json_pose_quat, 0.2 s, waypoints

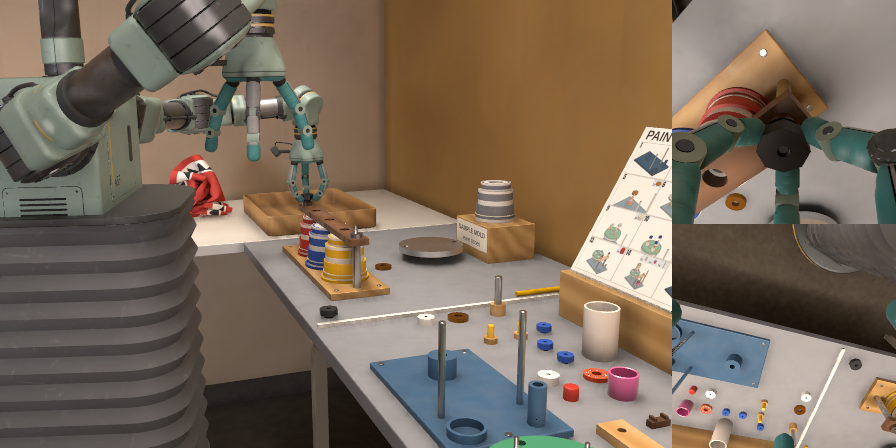R 342 -170 370, 0 0 -100, 0 100 0, 142, tips 0 -82 147, 71 41 147, -71 41 147. L 408 654 151, 0 0 -100, -9 100 0, 28, tips 0 22 146, 18 -13 147, -20 -9 146. Base. Camera 414 -1198 473, 4 98 -21, 100 -4 -2
{"right": {"position": [0.342, -0.170, 0.370], "rotation": [0.001, 0.000, -1.000, 0.000], "gripper": 0.142, "thumb": [0.000, -0.082, 0.147], "index": [0.071, 0.041, 0.147], "middle": [-0.071, 0.041, 0.147]}, "left": {"position": [0.408, 0.654, 0.151], "rotation": [0.001, 0.046, -0.999, 0.002], "gripper": 0.028, "thumb": [0.000, 0.022, 0.146], "index": [0.018, -0.013, 0.147], "middle": [-0.020, -0.009, 0.146]}, "base": [0.000, 0.000, 0.000]}

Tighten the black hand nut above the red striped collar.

{"left": {"position": [0.407, 0.654, 0.151], "rotation": [0.000, -0.298, -0.954, 0.001], "gripper": 0.013, "thumb": [0.000, 0.007, 0.139], "index": [-0.004, 0.003, 0.133], "middle": [0.002, 0.000, 0.135]}}
